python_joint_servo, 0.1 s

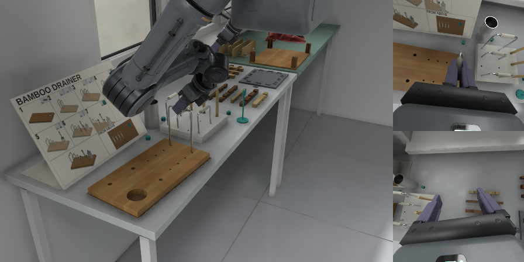R joints 54 95 -95 110 -10 -6 -97, 429 -499 1035, 63 13 -77, 21 -98 0, 84. L joints 37 14 -90 111 -57 -95 -37, 323 -39 977, 65 -6 -75, -10 -100 0, 12. Torso joints 597. Base. Camera -256 928 1483, 42 -78 -46, -88 -47 0
right.servo_j([0.935, 1.665, -1.651, 1.915, -0.168, -0.113, -1.697])
right.gripper.move(0.084)
left.servo_j([0.649, 0.253, -1.576, 1.930, -0.995, -1.650, -0.651])
left.gripper.move(0.012)
torso.move(0.597)
base.move(0.000, 0.000, 0.000)

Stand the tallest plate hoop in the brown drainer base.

right.servo_j([0.936, 1.667, -1.650, 1.917, -0.170, -0.113, -1.696])
left.servo_j([0.657, 0.251, -1.591, 1.924, -0.995, -1.645, -0.640])
left.gripper.move(0.000)
